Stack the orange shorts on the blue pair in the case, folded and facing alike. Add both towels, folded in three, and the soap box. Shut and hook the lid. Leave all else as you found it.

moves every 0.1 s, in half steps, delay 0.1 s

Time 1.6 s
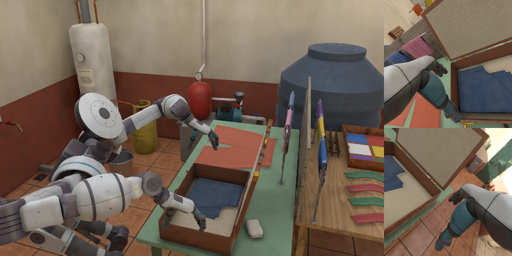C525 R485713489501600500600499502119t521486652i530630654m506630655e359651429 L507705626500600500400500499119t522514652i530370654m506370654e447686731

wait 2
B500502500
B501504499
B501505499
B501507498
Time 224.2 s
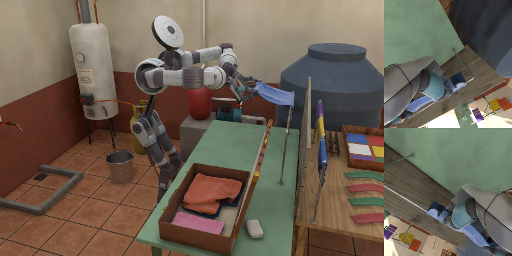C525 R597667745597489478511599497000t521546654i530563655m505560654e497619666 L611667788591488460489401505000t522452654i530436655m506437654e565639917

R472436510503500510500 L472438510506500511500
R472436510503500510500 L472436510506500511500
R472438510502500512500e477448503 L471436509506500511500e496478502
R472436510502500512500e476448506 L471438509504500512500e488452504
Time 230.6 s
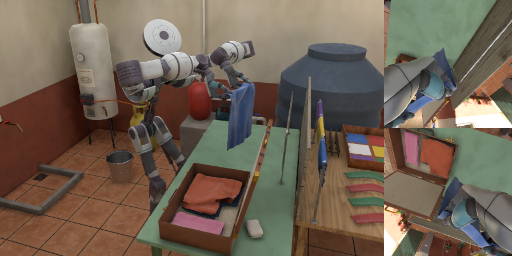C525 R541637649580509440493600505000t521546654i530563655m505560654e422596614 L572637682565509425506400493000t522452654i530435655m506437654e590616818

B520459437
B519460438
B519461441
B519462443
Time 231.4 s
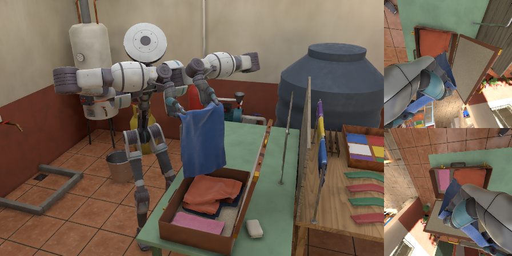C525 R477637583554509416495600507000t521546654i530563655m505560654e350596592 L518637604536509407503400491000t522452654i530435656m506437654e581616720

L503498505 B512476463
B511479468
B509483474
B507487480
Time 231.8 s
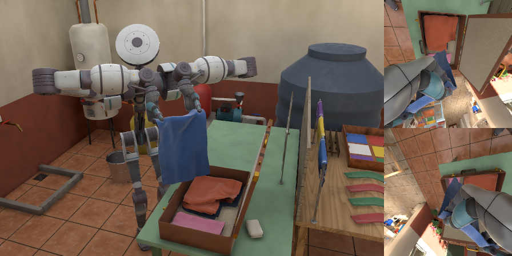C525 R456637570546509412496600508000t521546654i530563655m505560654e330596591 L499637587527509404502400491000t522452654i530435656m506437654e572616696

B505491486
B503496493
hold
hold
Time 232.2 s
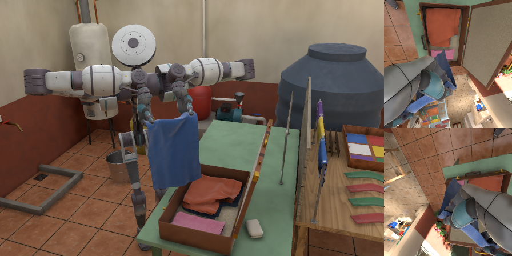C525 R450637567544509411496600508000t521546654i530563655m505560654e325596591 L493637582524509403502400491000t522452654i530435656m506437654e570616689

hold
hold
R496500497
hold
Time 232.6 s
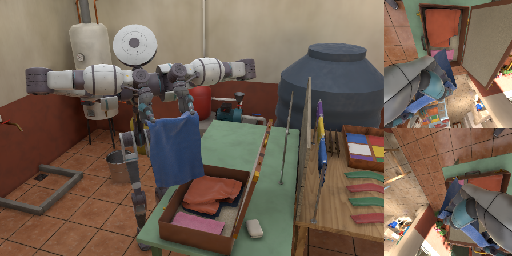C525 R451637567544509410496600508000t521546654i530563655m505560654e325596591 L494637583524509403502400491000t522452654i530435656m506437654e570616690

hold
hold
hold
hold
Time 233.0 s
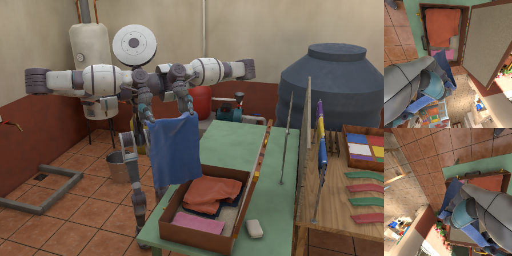C525 R451637567544509410496600508000t521546654i530563655m505560654e325596591 L494637582524509403502400491000t522452654i530435656m506437654e570616690

hold
hold
hold
hold
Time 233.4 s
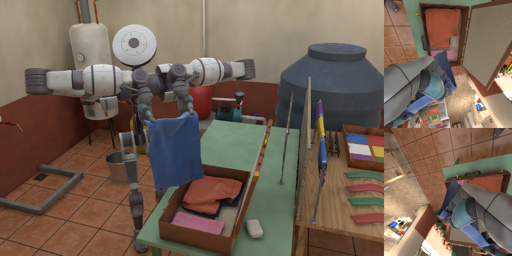C525 R451637567544509410496600508000t521546654i530563655m505560654e325596591 L494637582524509403502400491000t522452654i530435656m506437654e570616690

hold
hold
hold
hold
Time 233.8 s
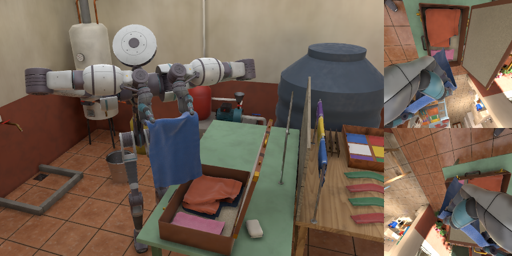C525 R451637567544509410496600508000t521546654i530563655m505560654e325596591 L494637582524509403502400491000t522452654i530435656m506437654e570616690

hold
hold
hold
hold
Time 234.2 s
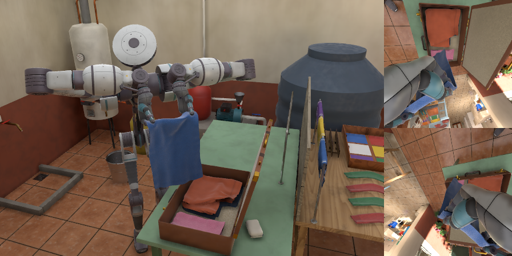C525 R451637567544509410496600508000t521546654i530563655m505560654e325596591 L494637582524509403502400491000t522452654i530435656m506437654e570616690

hold
hold
hold
hold
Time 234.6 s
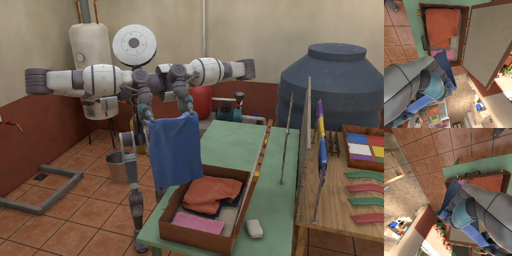C525 R451637567544509410496600508000t521546654i530563655m505560654e325596591 L494637582524509403502400491000t522452654i530435656m506437654e570616690

hold
hold
hold
hold
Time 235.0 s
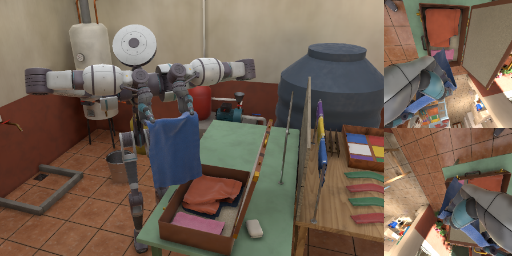C525 R451637567544509410496600508000t521546654i530563655m505560654e325596591 L494637582524509403502400491000t522452654i530435656m506437654e570616690

hold
hold
hold
hold
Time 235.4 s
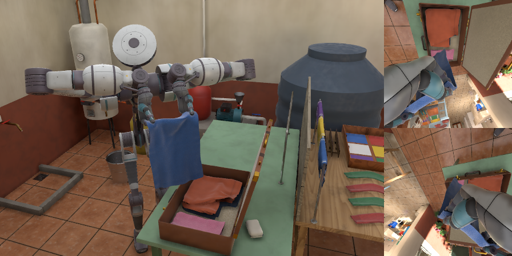C525 R451637567544509410496600508000t521546654i530563655m505560654e325596591 L494637582524509403502400491000t522452654i530435656m506437654e570616690

hold
hold
hold
hold
hold
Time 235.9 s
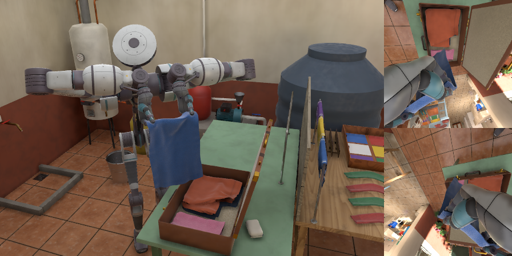C525 R451637567544509410496600508000t521546654i530563655m505560654e325596591 L494637582524509403502400491000t522452654i530435656m506437654e570616690

hold
R505500497500502500500 L507500492500502500500
R511500494500506500500 L514500484500504500500
R519500493503510501500 L523500475501508502500
R524500490503512501500 L531500468503510501500
R529500487501514502500 L536500461502512499500
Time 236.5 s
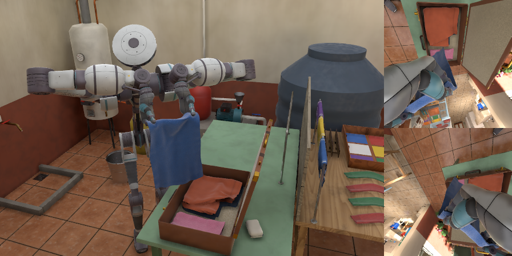C525 R453637566539510409496600509000t521546654i530563655m505560654e331595590 L497637578520510403502400491000t522452654i530435656m506437654e571618692

R530502484501516502500 L536502456502512499500
R529502483503518501500 L535502455503514501500
R527502483503518501500 L532502454503514501500
R527502483502516499500 L532500454500514500500e506508511
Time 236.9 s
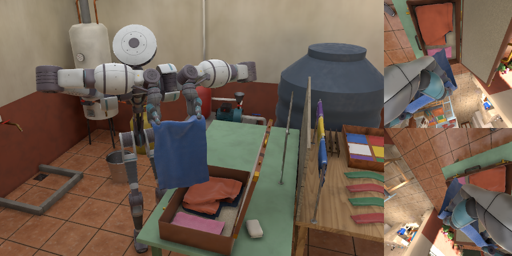C525 R459637562528511405497599511000t521546654i530563655m505560654e343593588 L504637569511512401501401488000t522452654i530435656m506437654e573622694

R527502482502516499500 L531502455500514500500
R526502480503516501500 L529502456503514501500
R527502482503516501500 L526502455503514501500
R526502480503516501500e550492501 L525502453502512499500
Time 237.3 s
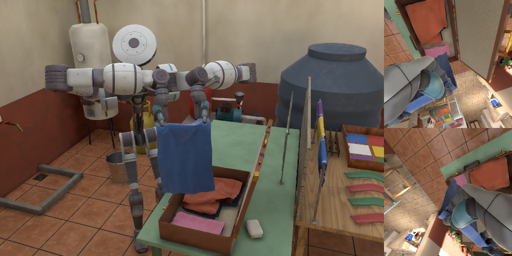C525 R464638559518513403498599513000t521546654i530562655m505560654e351592587 L509638561503513401500401487000t522452654i530435656m506437654e573623694

R523502479503516501500e547490503 L523504452502512499500
R525504478502514499500e545500499 L521508449503512501500
R525510478502514499500e541506497 L520512447503510501500
R525516474503514501500 L520518442502510499500
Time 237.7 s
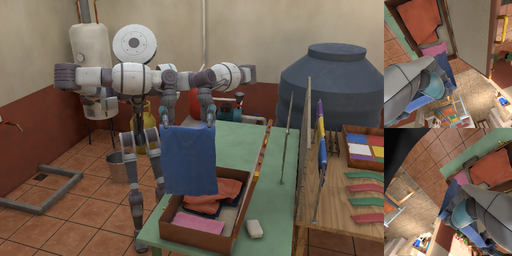C525 R469638555507515401499599515000t521546654i530562655m505559654e361591587 L513638550494515401499401485000t522452654i530435656m506437654e572624691

R525514471503514501500 L520518442502510499500
R524520472503514501500 L519524445502510499500
R520522474502512499500 L514528450502510499500e490510472
R515524477502512499500 L509528457502510499500e491504478
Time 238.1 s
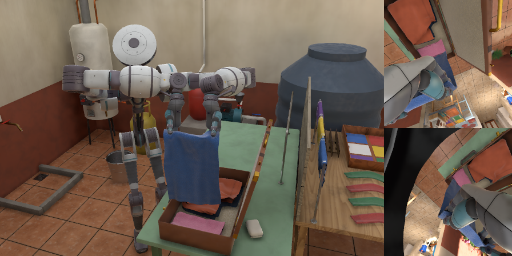C525 R473642549497517402500599517000t521546654i530562655m505559654e370594586 L517643539487517402498401483000t522452654i530435656m506437654e570627684

R508524480502512499500 L505530466503510501500e492508480
R503530485504510500500 L500532475504508500500e493512483
R500536487 L497538481504504498500
R496542488504502500500 L494544485504500498500
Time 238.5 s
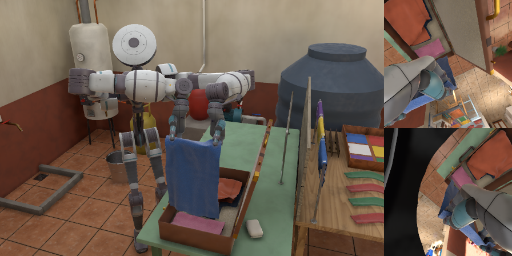C525 R475647545488519403502598519000t521546654i530562655m505559654e376597585 L518649531480519404497402481000t522452654i530435656m506437654e568629679

R494550489504500500500 L495552487504500500500
R495550491504500498500 L497550490504500500500
R496548493504498498500 L499548494504500498500
R498542496 L499540498504500498500
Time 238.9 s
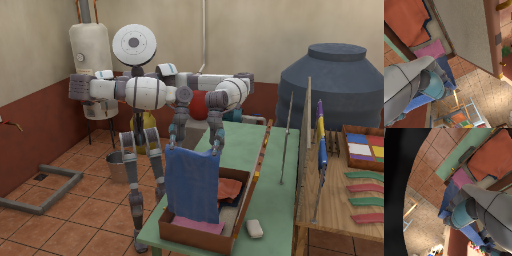C525 R474658542488522403503597522000t521546654i530562655m505559654e375604582 L517660528480523405496403478000t522452654i530435656m506437654e567633676

R498530496503500501500e501510493 L499528498
R499516498 L500514500
R500504500502500499500
hold
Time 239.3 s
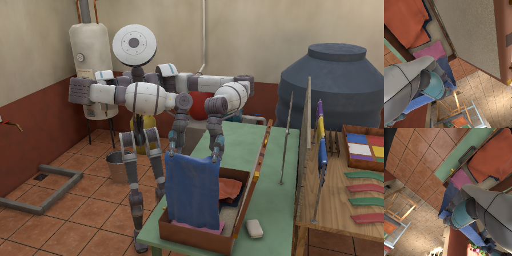C525 R474664541488524404502597524000t521546654i530562655m505559654e375605582 L517666528480524405495403477000t522452654i530435656m506437654e567635675

hold
hold
hold
hold
